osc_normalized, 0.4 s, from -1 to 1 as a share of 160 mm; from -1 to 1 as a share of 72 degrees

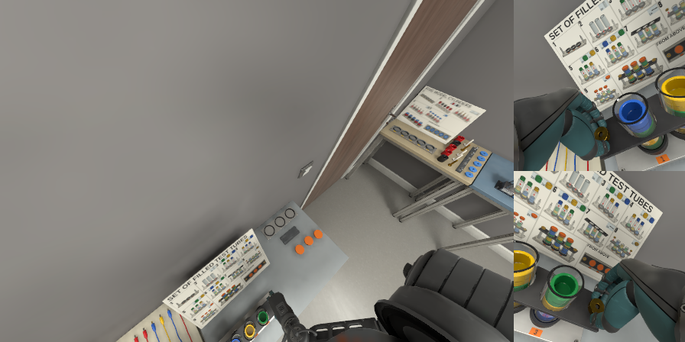R 116 -63 108, -1 0 -100, 99 -13 -1, 19, tips 13 29 124, 25 62 126, 6 63 125, -10 40 59. L 108 204 107, 0 1 -100, -99 -16 0, 19, tips 15 -30 124, 24 -64 125, 6 -64 125, -10 -41 59. Base. Camera 216 -43 1057, 45 -34 -83, -60 -80 0

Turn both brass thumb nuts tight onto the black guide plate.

[-0.005, 0.001, -0.002, 0.000, 0.002, -0.598, 0.92, -0.008, -0.046, 0.016, 0.006, 0.025, 0.007, 0.000, 0.015, 0.006, 0.000, 0.003, -0.010, -0.007, 0.000, 0.000, 0.000, -0.001, -0.596, 0.91, -0.007, 0.067, 0.027, 0.008, -0.032, 0.014, -0.001, -0.031, 0.016, 0.000, -0.006, -0.010, 0.000, 0.000, 0.000]
